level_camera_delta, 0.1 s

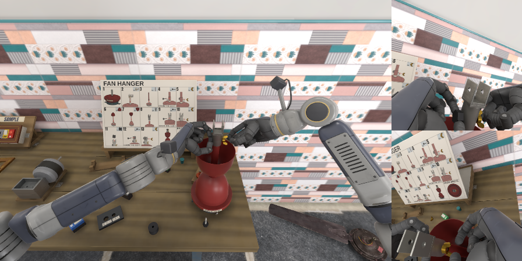R 95 339 407, -84 49 -25, -2 42 91, 6, tips 17 31 106, 19 60 108, 6 44 64, -10 43 58, -22 42 52. L 50 338 413, 88 42 24, 5 42 -91, 5, tips 19 -32 106, 20 -59 108, 6 -45 63, -10 -43 56, -22 -42 51. Base. Head 0 36. Camera 1379, 0 59 81, 100 0 0

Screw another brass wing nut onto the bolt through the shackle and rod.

R504500503547497503501t500500500i499502500m500499506r501498503l501498504 L500502498461499499495t501486493i501515490m500500500r500500500l500500500 B500500500
